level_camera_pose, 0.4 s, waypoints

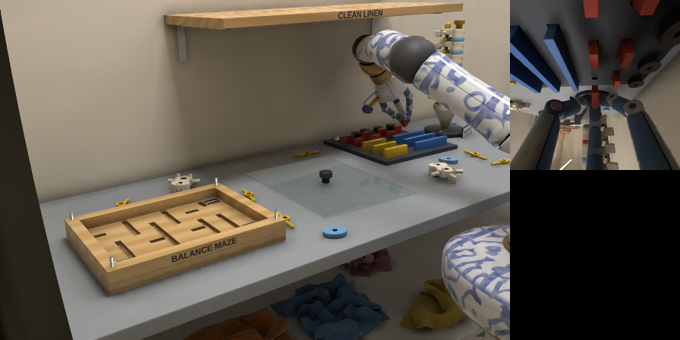R 417 358 1532, 53 79 32, -7 -34 94, 6, tips 0 -11 146, 11 6 146, -7 4 146. Base. Camera 433, -1 32 95, 100 3 0
R604590633553579532493466594006t500500500i500500500m500500500 B500500500

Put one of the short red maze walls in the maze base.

R601588619531581549510446583000t500509495i489490492m510494494
